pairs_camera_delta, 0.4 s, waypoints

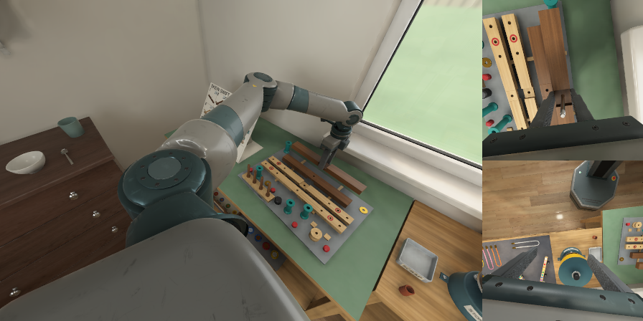R 626 271 144, 0 70 71, -47 -63 62, 128. L 381 16 811, 1 70 71, 80 -43 41, 40. Base. Head 62 45. Camera 686, 0 -70 -71

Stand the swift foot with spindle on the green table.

R: position x=-1 y=-1 z=+0 rotation rx=+0.1 ry=+0.1 rz=-0.1 | L: position x=-133 y=-16 z=-90 rotation rx=-0.2 ry=+0.0 rz=+0.1 grip=-12 | base forward=+0 left=+0 turn_left=+0.0
